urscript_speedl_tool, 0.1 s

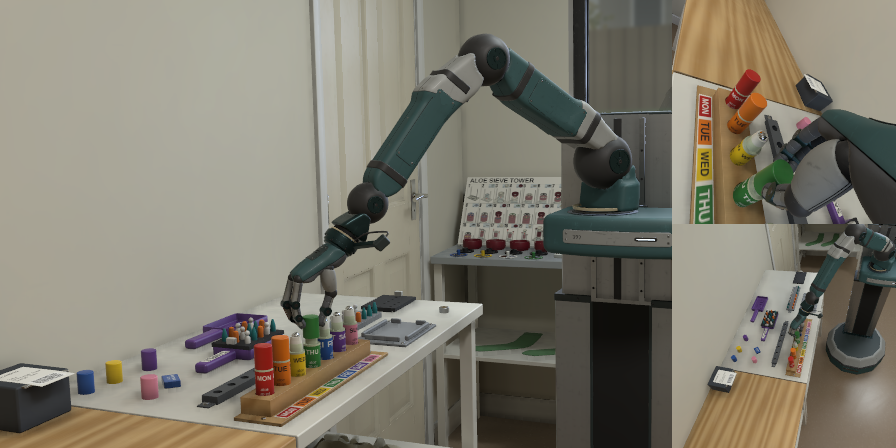R -58 369 1593, -5 100 -2, -93 -5 -37, 20, tips 16 29 124, 20 66 125, 4 64 125. Base. Camera 487, 0 12 99, 100 4 0

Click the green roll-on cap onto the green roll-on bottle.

speedl(in_tool([0.000, -0.002, 0.045, 0.00, 0.00, 0.00]), a=5)
rq_move(242)
set_thumb([0.000, 0.000, 0.000])
set_index([0.000, 0.000, 0.000])
set_middle([0.000, 0.000, 0.000])
set_base([0.000, 0.000, 0.00])
